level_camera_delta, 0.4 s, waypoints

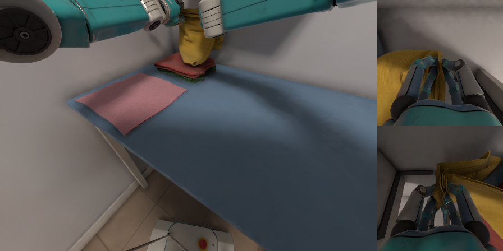R 78 46 585, 7 7 100, -71 70 0, 7, tips 0 -10 124, 11 0 124, 0 10 124, -11 0 125. L -38 46 666, 36 7 93, -65 -70 30, 8, tips 0 10 124, 13 0 123, 0 -11 123, -10 0 124. Base. Head 9 46. Camera 1032, 0 72 70, 100 0 0

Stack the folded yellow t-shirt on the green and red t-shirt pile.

R497522496489500501493t500527480i465500471m500463469r536500469 L498523497489500505493t500474481i466500472m500535472r535500471 B500500500
